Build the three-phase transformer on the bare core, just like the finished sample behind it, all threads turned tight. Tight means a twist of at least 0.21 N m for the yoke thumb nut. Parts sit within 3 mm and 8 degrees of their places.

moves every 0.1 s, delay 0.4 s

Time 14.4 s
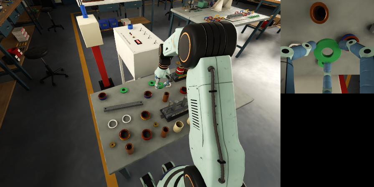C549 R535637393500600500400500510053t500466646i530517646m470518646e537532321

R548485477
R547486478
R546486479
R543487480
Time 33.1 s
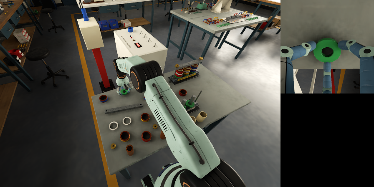C549 R468664404500600500400500510052t500466646i530517646m471517646e506563334

R541478476
R542478476
R542478475
R541478475
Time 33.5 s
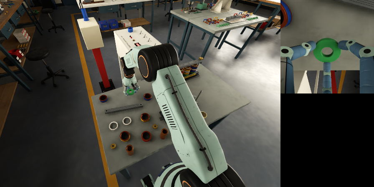C549 R484654394499600501400499510052t500466646i530517646m470517646e515543326

R542477475
R542477476
R543477476
R543477476
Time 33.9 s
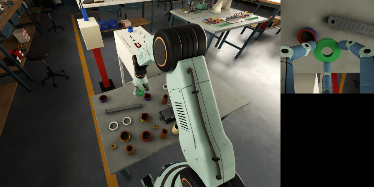C549 R502645383499600501400499510052t500466646i530517646m470517646e525528316

R543477476
R542478476
R541478476
R541479476
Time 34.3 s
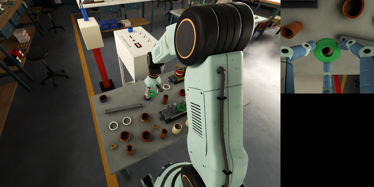C549 R521635372499600501400499510052t500466646i530517646m470517646e534517304

R540483477
R530502483
R519522490
R509526496
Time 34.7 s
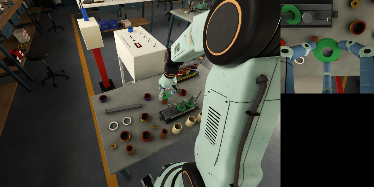C549 R539626361499600500400499510052t500466646i530517646m470517646e540510291

R503520499
R500510500
hold
R500500500
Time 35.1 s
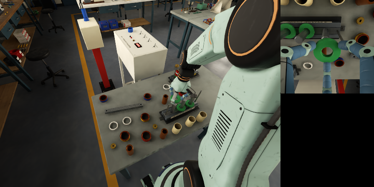C549 R551629354499600500400500510052t500466646i530517646m470517646e543510291

hold
R500501500
R500506500
R500512500
